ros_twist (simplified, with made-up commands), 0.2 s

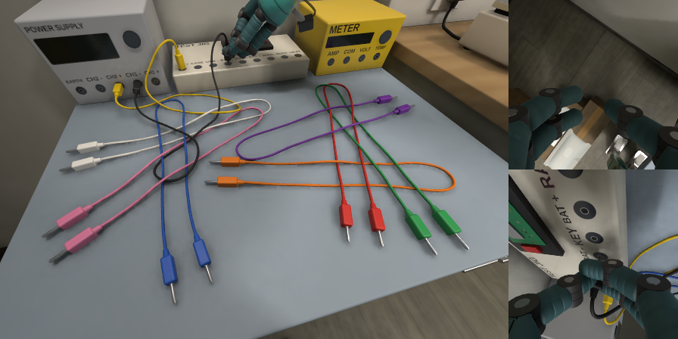R 600 -87 74, 34 59 -73, -94 19 -28, 0, tips 0 -6 144, 12 -4 141, -12 13 148. L 449 424 238, 13 31 -94, 53 -82 -20, 18, tips 0 18 146, 12 -18 147, -12 -17 147. Base. Head -15 52. Camera 180 -19 236, 59 -15 -79, -25 -97 0

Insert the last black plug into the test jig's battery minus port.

right_twist: {linear: {x: 0.002, y: 0.000, z: -0.023}, angular: {x: 0.00, y: 0.00, z: 0.00}}
right_gripper: {position: 0.000}
right_thumb: {thumb_x: 0.000, thumb_y: 0.000, thumb_z: 0.000}
right_index: {index_x: 0.000, index_y: 0.000, index_z: 0.000}
right_middle: {middle_x: 0.000, middle_y: 0.000, middle_z: 0.000}
left_twist: {linear: {x: 0.000, y: 0.000, z: 0.000}, angular: {x: 0.00, y: 0.00, z: 0.00}}
left_gripper: {position: 0.018}
left_thumb: {thumb_x: 0.000, thumb_y: 0.000, thumb_z: 0.000}
left_index: {index_x: 0.000, index_y: 0.000, index_z: 0.000}
left_middle: {middle_x: 0.000, middle_y: 0.000, middle_z: 0.000}
cmd_vel: {linear: {x: 0.000, y: 0.000}, angular: {z: 0.00}}
head: {pan: 0.00, tilt: 0.00}
